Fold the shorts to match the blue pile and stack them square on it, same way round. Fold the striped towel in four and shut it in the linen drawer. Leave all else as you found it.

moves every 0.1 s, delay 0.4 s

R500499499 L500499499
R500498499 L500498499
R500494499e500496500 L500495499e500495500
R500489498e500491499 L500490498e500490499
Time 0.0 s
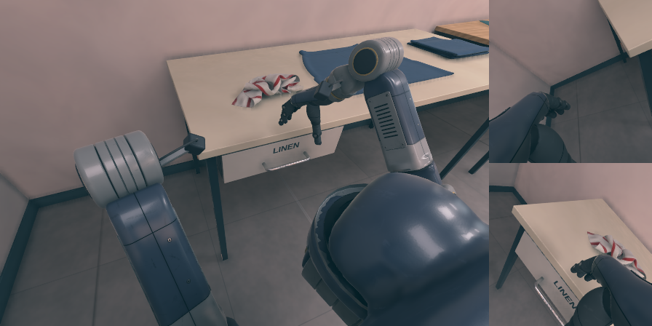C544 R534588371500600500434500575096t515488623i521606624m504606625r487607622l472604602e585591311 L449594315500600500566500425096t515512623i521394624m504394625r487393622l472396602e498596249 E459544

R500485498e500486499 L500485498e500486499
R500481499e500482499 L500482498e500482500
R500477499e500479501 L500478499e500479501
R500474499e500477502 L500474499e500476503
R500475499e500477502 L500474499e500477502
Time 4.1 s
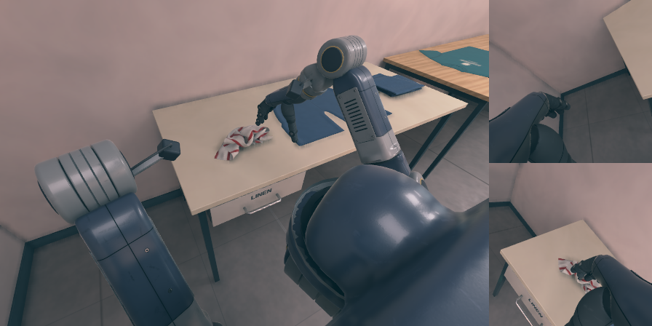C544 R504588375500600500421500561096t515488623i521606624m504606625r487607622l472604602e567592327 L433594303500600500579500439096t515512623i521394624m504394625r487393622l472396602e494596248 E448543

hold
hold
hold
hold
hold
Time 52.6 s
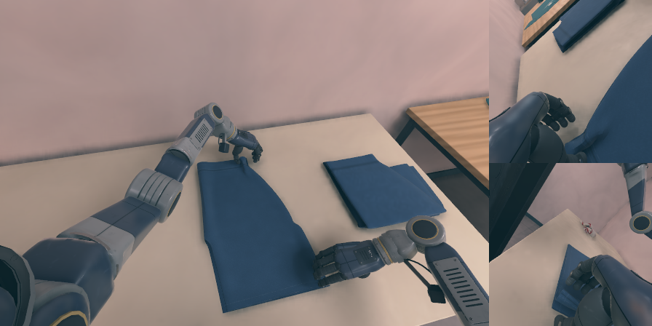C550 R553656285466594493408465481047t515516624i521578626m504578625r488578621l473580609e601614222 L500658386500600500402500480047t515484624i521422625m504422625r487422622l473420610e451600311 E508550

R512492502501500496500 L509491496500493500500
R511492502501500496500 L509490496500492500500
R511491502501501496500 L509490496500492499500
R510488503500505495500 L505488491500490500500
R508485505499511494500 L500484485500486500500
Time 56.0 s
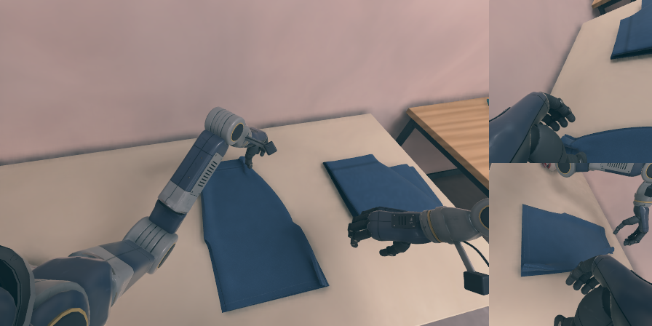C550 R571633297500600500408500540047t515516624i521578626m504578625r488578621l473580609e610603217 L506633365500600500445500416047t515484624i521422625m504422625r487422622l473420610e447620292 E508550

R494499499 L496499501 B499493504
R494499498500501500500 L496498500 B499492505
R494500498 L496499500500501500500 B499491505
R494500499500501500500 L496500501 B498491505
R493499499500501500500 L496500502500501500500 B499491505
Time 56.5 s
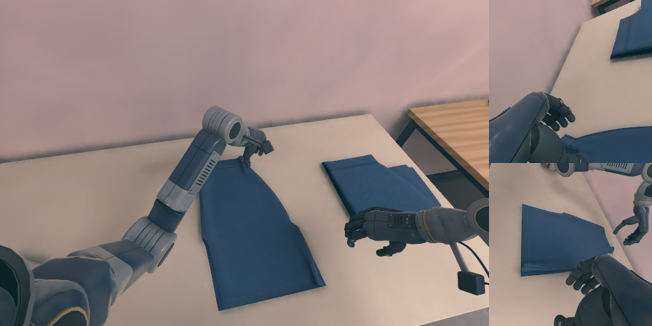C550 R569633297500600500409500541047t515516624i521578626m504578625r488578621l473580609e610603217 L504633366500600500444500417047t515484624i521422625m504422625r487422622l473420610e446620293 E508550

R492499499500501500500 L495499502500501500500 B499490506
R492500500500501500500 L494499502500501500500 B499489506
R492500500500501500500 L495500502500502500500 B498488506
R492499499500502500500 L495499502 B498488507
R491499499 L495499502501501500500 B498488507
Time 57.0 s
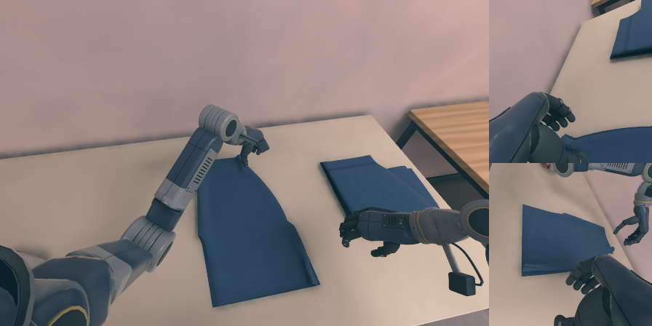C550 R565633297500600500410500543047t515516624i521578626m504578625r488578621l473580609e609604218 L502632367500600500442500418047t515484624i521422625m504422625r487422622l473420610e445619293 E508550

R490499499501501500500 L494499502501502500500 B498487507
R490500499500502500500 L494500503 B498486508
R490500499500502500500 L494499503500501500500 B498486508
R490499500 L494499503500502500500 B498486508
R489499500500501500500e502499505 L493499503 B498486508
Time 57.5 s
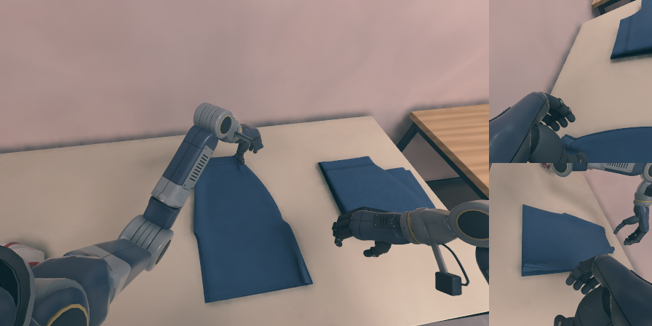C550 R561633297500600500411500545047t515516624i521578626m504578625r488578621l473580609e608606219 L500632369500600500440500420047t515484624i521422625m504422625r487422622l473420610e444619294 E508550

R489500500500502500500 L493499503500501500500 B498485509
R489500500500502500500 L494500504500502500500 B498484509
R489499500500502500500 L494500504500502500500 B498484509
R490499500500502500500 L494499503500502500500 B498484509
R489499500501502500500 L493499503 B498484509
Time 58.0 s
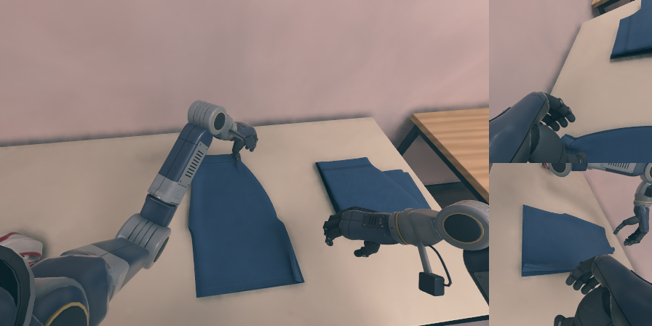C550 R555633297500600500412500548047t515516624i521578626m504578625r488578621l473580609e608606220 L497633371500600500438500422047t515484624i521422625m504422625r487422622l473420610e443618294 E508550

R488500500501502500500 L493500504500502500500 B498484509
R488500500500502500500 L493499504 B498483509
R488499500500502500500 L493499504500502500500 B498483510
R488499500 L494499504500502500500 B498483510
R488500500500502500500 L494500504500502500500 B498483510
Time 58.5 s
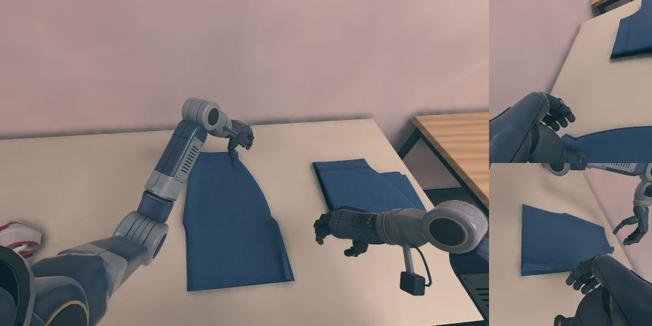C550 R550633298500600500414500551047t515516624i521578626m504578625r488578621l473580609e607608223 L493633374500600500435500424047t515484624i521422625m504422625r487422622l473420610e442617296 E508550

R488500501500502500500 L493499504500502499500 B497483509
R488499501500502500500 L493499504501502500500 B497483509
R488499500500502500500 L493499504501502500500 B498483510
R488500500500502500500 L494499504500502500500 B498483510
R489500502500502500500 L494500505500502500500 B498483510
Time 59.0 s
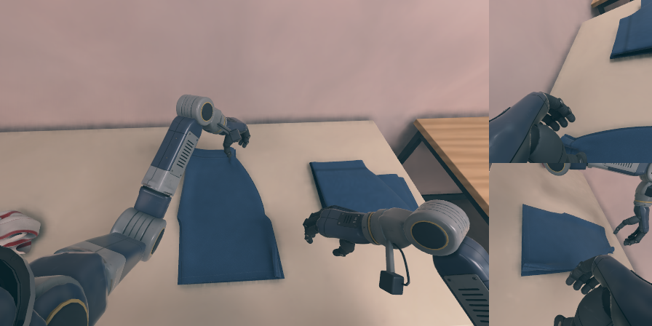C550 R543633298500600500416500554047t515516624i521578626m504578625r488578621l473580609e606610227 L490633376500600500432500427047t515484624i521422625m504422625r487422622l473420610e441616297 E508550

R489499501 L493500505500502500500 B498483510
R489499501501502500500 L493499504 B498483510
R488500501 L494499504500501500500 B497483509
R488500501500502500500 L494499504500502500500 B498483509
R489499501500502500500 L494499504500502500500 B498484509
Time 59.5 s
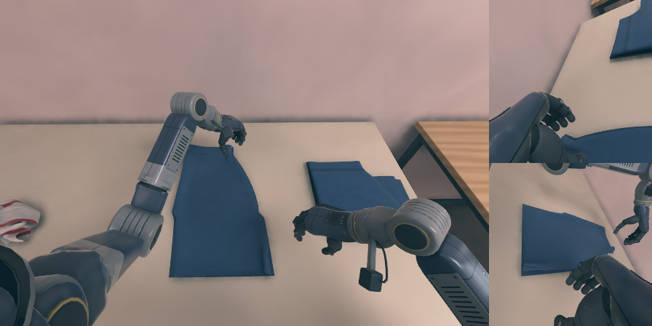C550 R537633299500600500418500557047t515516624i521578626m504578625r488578621l473580609e605612232 L487633379500600500429500429047t515484624i521422625m504422625r487422622l473420610e440614298 E508550

R490499501500502500500 L495500505500502500500 B498484509
R489500501500502500500 L495500505500502500500 B498484509
R489500501 L494499504 B498485509
R490500501500502500500 L495499503500502500500 B498485509
R490499501 L495499503 B498485508
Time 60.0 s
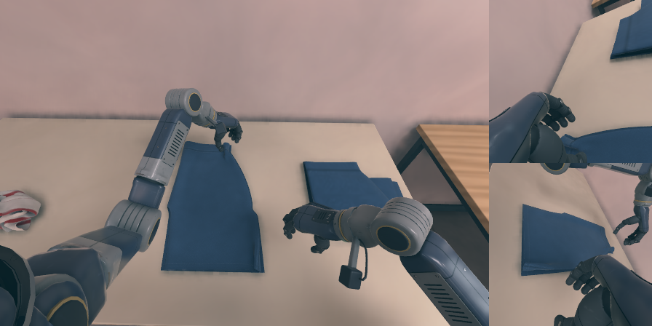C550 R531633300500600500420500560047t515516624i521578626m504578625r488578621l473580609e602614237 L484633382500600500427500432047t515484624i521422625m504422625r487422622l473420610e439612300 E508550

R491499502501501500500 L495499504501502500500 B498486508
R492500502501502500500 L495499504 B498486508
R491500501500502500500 L494499503500501500500 B498486508
R491499500 L495500503 B498487507
R492499501500501500500 L496500503500502500500 B498488507
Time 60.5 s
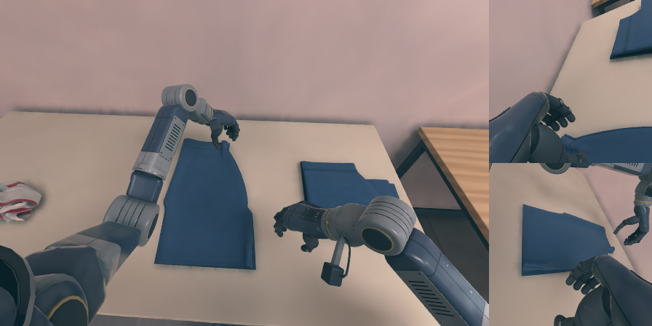C550 R526633302500600500422500562047t515516624i521578626m504578625r488578621l473580609e600616242 L481633385500600500425500434047t515484624i521422625m504422625r487422622l473420610e438611302 E508550

R492500502500502500500e498500511 L496499503 B498488507
R492500501e498500510 L496499503500501500500 B499489506
R493500501500501500500 L497499503500501500500 B499489506
R493500501 L497499503 B499490506
R493499501501501500500 L497499502500501500500 B498490506
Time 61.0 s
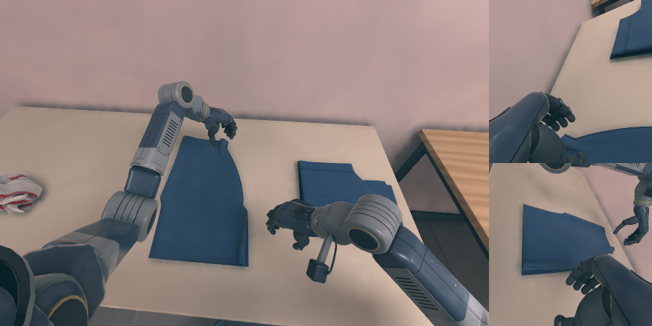C550 R521633303500600500424500565047t515516624i521578626m504578625r488578621l473580609e598617247 L479633387500600500423500436047t515484624i521422625m504422625r487422622l473420610e437609304 E508550

R494499500501501500500 L497499502 B499491505
R495499500500501500500 L496499501500501499500 B499492505
R495500501500501500500 L497499502 B499492504
R495500501 L497500502500501500500 B499493504
R496500500500501500500 L499500501 B499494503
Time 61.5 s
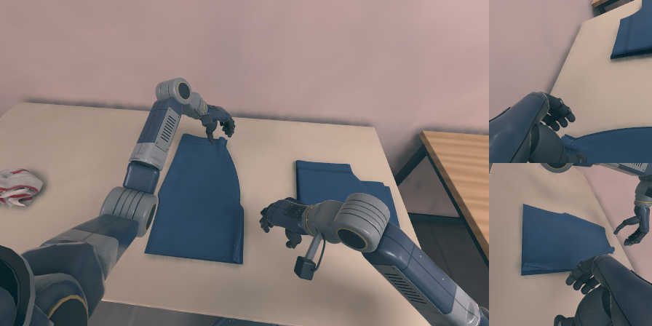C550 R518632304500600500425500566047t515516624i521578626m504578625r488578621l473580609e596618250 L477632389500600500422500438047t515484624i521422625m504422625r487422622l473420610e437607305 E508550

R496500500 L499499500 B499494503
R496499500 L498499500501501500500 B499495503
R497499499 L498499500 B499496503
R498500500500501500500 L499499501 B500497502
R498500500 B500497501
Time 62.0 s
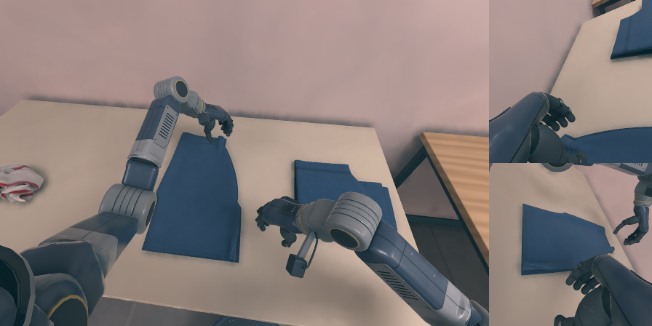C550 R515633304500600500426500567047t515516624i521578626m504578625r488578621l473580609e594618253 L476633390500600500421500439047t515484624i521422625m504422625r487422622l473420610e437606306 E508550

L500499500 B500498501
R499500499
L499499499 B500499501
hold
hold
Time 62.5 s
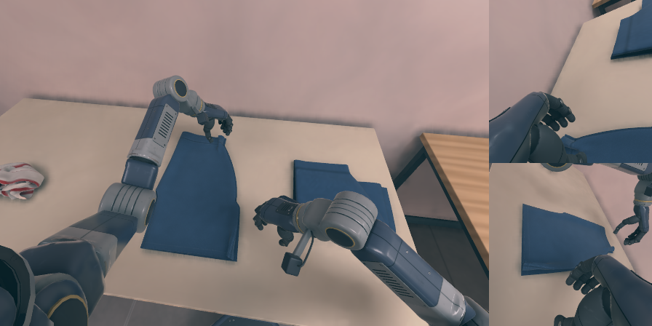C550 R514632305500600500427500568047t515516624i521578626m504578625r488578621l473580609e593618254 L476632391500600500420500439047t515484624i521422625m504422625r487422622l473420610e437605306 E508550

hold
R492504511500506500500t500493500i500507500m500506500r500507500l500507500 L487504489500494500500t500507500i500493500m500494500r500493500l500493500
R483508523500511500500t500488500i500512500m500511500r500512500l500509500 L473508479500488500500t500511500i500488500m500489500r500488500l500489499
R479510528500513500500t500490500i500510500 L467510475500486500500t500510500r500490500
R479510528501514500500 L468510476500486500500l500496499
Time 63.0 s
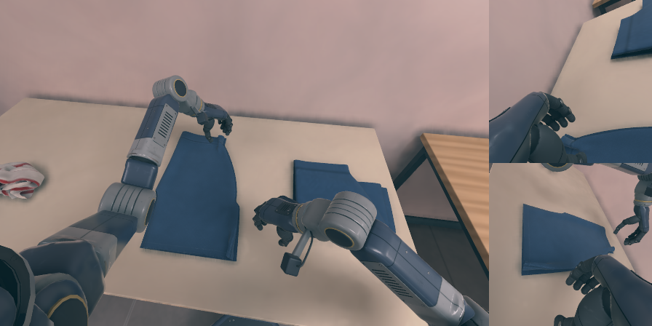C550 R514633305500600500427500568047t515516624i521578626m504578625r488578621l473580609e593618254 L475632391500600500420500439047t515484624i521422625m504422625r487422622l473420610e437605306 E508550

R480510528501514500500 L469510476500486500500
R481509528501514500500 L470510476499487500500
R482509528501513500500 L470510476499487500500
R481509528501513500500e481493525 L470510476499486501500
R481509528501514500500e480491525 L469509476500486501500
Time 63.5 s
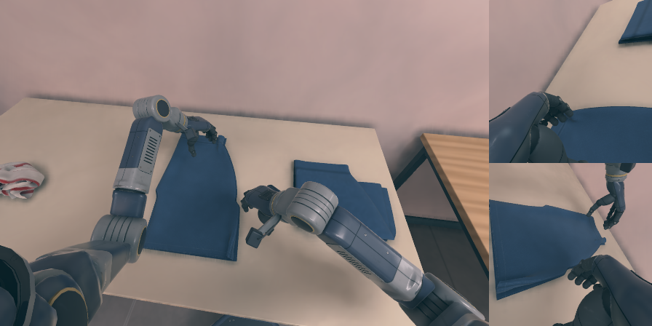C550 R504638319500600499445501583069t515505624i521589626m504589625r488590621l472589609e582620266 L460638379500600501438501421069t515495624i521411625m504411625r487410622l473409608e432619291 E508550

R481509528501514500500 L469509476500486500500
R481509528501513501500 L470510476500486500500
R482510526501512501500 L472510477499487500500
R488512519501509500500 L480512484499491500500
R493514511501506500500 L489515490500495501500
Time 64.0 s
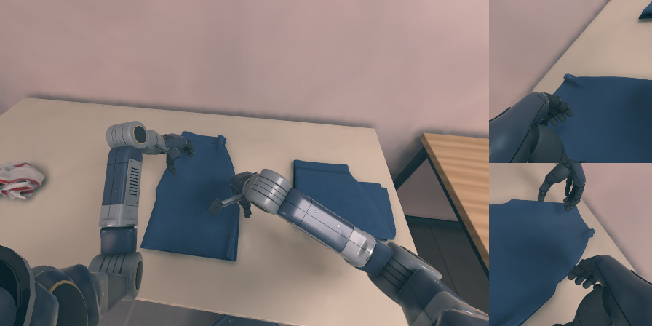C550 R493643335501600500468501595069t515505624i521589626m504589625r488590621l472589609e570616280 L442643366500600501461501408070t515495624i521410625m504411625r487410622l473409608e432628275 E508550

R495515508501504500500 L494516492500496501500
R496516507500504500500 L494515493500497500500
R495516508500504501500 L494515493500497500500
R495515507500504501500 L494515493500496500500
R498511504 L497511496
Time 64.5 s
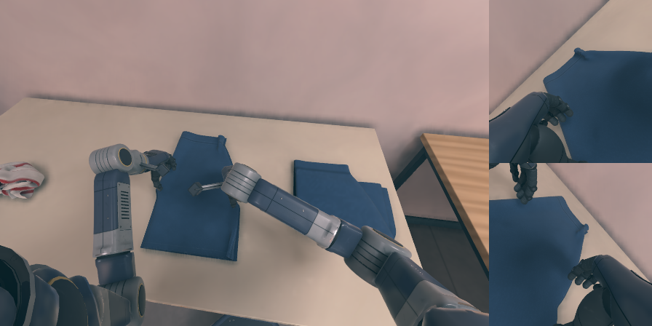C550 R487651345500600500483500599069t515505624i521589626m504589625r488590621l472589609e561614285 L433651358500600500476500403070t515495624i521410625m504411625r487410622l473409608e436631265 E508550

R500507501 L500508498
R501506499 L501506499
R501507498 L501506499
R501507499e501499501 L501506499
R501506499 L501506499
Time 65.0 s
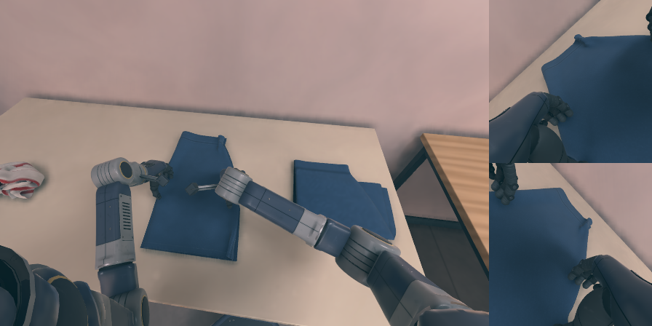C550 R485658349500600500488500599069t515505624i521589626m504589625r488590621l472589609e558614285 L430658356501600500481500402070t515495624i521410625m504411625r487410622l473409608e439633260 E508550

R501503499
L501502499m501499500
Rm500501501 L501502499
hold
Rt500504500i500497500m500496501r500496500l500496500 Lt500496500i499505500m500504500r500504500l500504501
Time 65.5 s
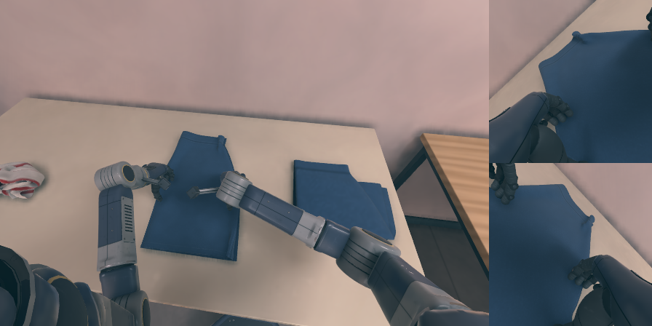C550 R485661349499600500488500599070t515504624i521589626m504589625r488590621l472589609e558614285 L430661357500600501481501402069t515495624i521411625m504411625r487410622l473409608e439633260 E508550

Rt500505500i500496500m500495500r500495500l500494500 Lt500495500i500506500m500505500r500505500l500505501
Ri500496500m500495500r500495500l500494500 Lr500505500l500505500
Rt500505500i500495500m500495500r500495500l500494500 Lt500495500i500505500m500505500r500505500l500504500
Rt500505500m500495500r500495500l500494500 Li500506500m500505500r500505500l500504500
Rt500505500i500495500m500495500r500495500l500494500 Lt500495500r500505500l500505500
Rt500505500i500495500m500495500r500495500l500494500 Lt500495500i500505500m500504501r500505500
Rt500505500i500495500m500495500r500495500l500494500 Li500505500m500504501r500505500l500504500
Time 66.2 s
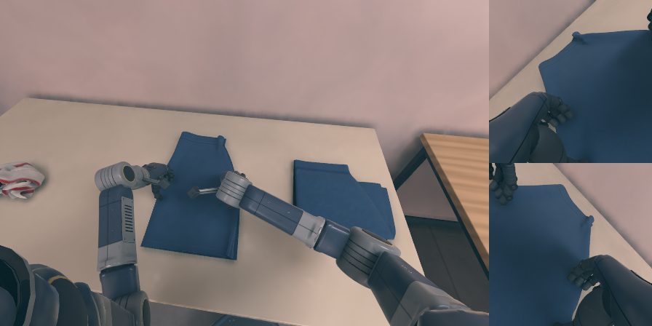C550 R484661349499600500488500599064t515507624i521586625m504585625r488585621l473583609e558614285 L430661357500600501481501402062t515492624i521415625m504415625r487415622l473415609e439633260 E508550

Rt500505500i500495500m500495500r500495500l500494500 Lt500495500i500505500m500504500r500505500l500504500
Rt500505500i500495500m500495500r500495500l500495500 Li500505500m500505500r500505500l500504500
Rt500505500i500495500m500495500r500495500l500495500 Lt500495500i500505500m500505500r500505500l500504500
Rt500505500i500495500m500495500r500495500l500495500 Lt500495500i500505500m500504500r500505500l500504500
Rt500506500i500494500m500495500r500495500l500495500 Lt500495500i500505500m500505500r500505500l500504500
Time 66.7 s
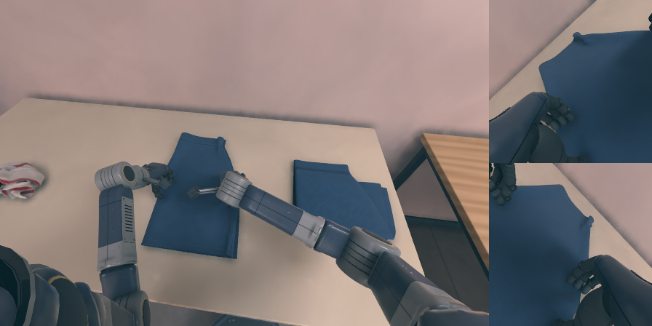C550 R484661349499600500488500599054t515511624i521580626m504580625r488577621l472573609e558614285 L430661357500600501481501402051t515488624i521422625m504421625r487422622l473421609e439633260 E508550

Ri500494500m500495500r500495500l500495500 Lt500495500i500505500r500505500l500505500
Rt500506500i500494500m500495500r500495500l500495500 Lt500495500i500506500m500504501r500505500l500505500
R501502499500500499500t500506500i500493500m500495500r500495500l500495500 Lt500494500i499506500m500504501r500505500l500505500
Rt500506500i500493500m500495500r500495500l500495500 Lt500494500i499506500m500505500r500505500l500505500
Rt500507500i500493500m500495500r500495500l500495500 Lt500494500i500507500m500505500r500506500l500505500
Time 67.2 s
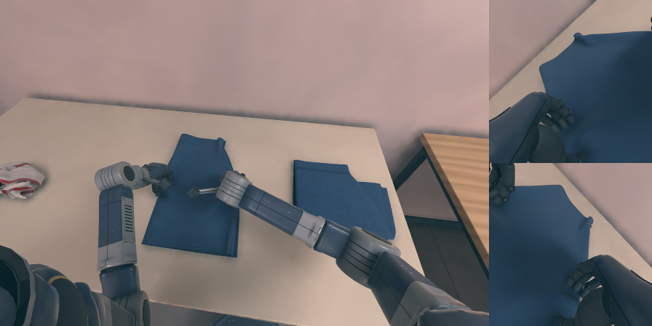C550 R484661349499600500488500599042t515516624i521574626m504573625r488569621l472565609e558614285 L430661357500600501481501402040t515483625i522427626m504427625r487429622l473428609e439633260 E508550

Rt500507500i500492499m500495500r500495500l500495500 Lt500493500i500507500m500505500r500506500l500505500
Rt500508500i499492499m500495500r500495500l500495500 Lt500493499i500508499m500505500r500506500l500505500
Rt500508499i499492499m500495500r500495500l501495500 Lt500492499i500508499m500505500r500506500l500506500
Rt500508500i500494500m500495500r500495500l501495500 Lt500493499i500508499m500505500r500506500l500506500
Rt500508500i500494500m500495500r500495500 Li500507499m500505500r500506500l500506500
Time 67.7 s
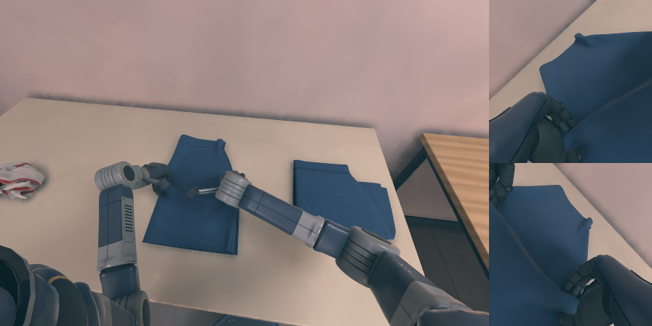C550 R484661349500600500488499599029t515522625i522566626m504566625r488561622l472557609e558614285 L430661357500600501481501402028t515477625i521435626m504433625r487437622l472436609e439633260 E508550

Rt500508499i500493499m500494499r500495500 Lt500495500i499507499m500505500r500506499l500506500
Rt500505499i500492499m500494500r500495500 Lt500494500i499507499m500505500r500506499l500506500
Ri500492499m500494500r500495500 Lt499493500i500507500m500505500r500506500l501505500
Ri500492498m500494499 Lt500498499i500508499m500506500
Ri499492498m500493499 Li500509498m500506499
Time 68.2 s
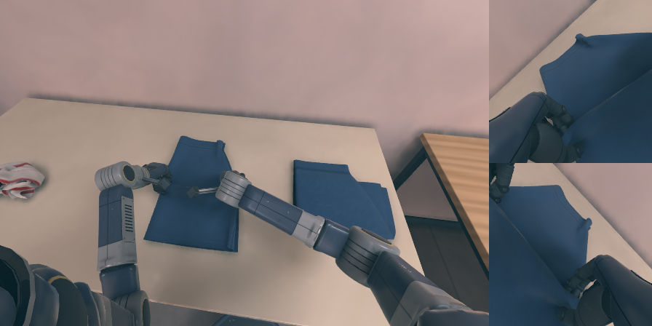C550 R484661349500600500488500599015t515529626i521558626m504560626r488553622l473550609e558614285 L430661357500600501481501402014t515471625i522442626m504441625r487446622l472445609e439633260 E508550

Ri499496499m500493499 Li499504499m500507499
Ri499498499m500496499 Lm500507499
Rt502522494i499490496m500495497 Lm500504499
Rt504537486i498482492m501491495 Lt501479495i499512496m500504497
Rt506548476i497477488m501488493 Lt503465487i498520492m501508495
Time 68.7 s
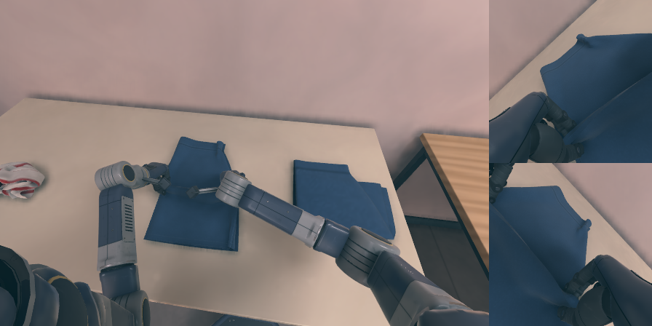C550 R484661349500600501488499599009t515528625i522552626m504553626r488548622l473549609e558614285 L430661357500600501481501402010t516473625i522449626m504447626r487452622l473451610e439633260 E508550

Ri497477488m501487493 Lt505455478i497525487m501512493
Lt505456478
Lt505456478i497524488
Rt506544477i497474487 Lm501512494
Lt505456478i496525487m501513494
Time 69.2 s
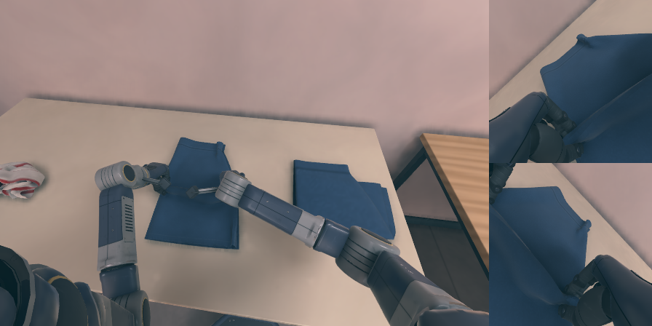C550 R484660349500600501488499599004t515533625i522551626m504552626r488547622l473549609e558614286 L430661357500600500481501402006t516470625i521451625m504449625r487452622l473451610e439633260 E508550

hold
Rm501486493
Lt505455477m499514493
Rt506544476i497473486
hold
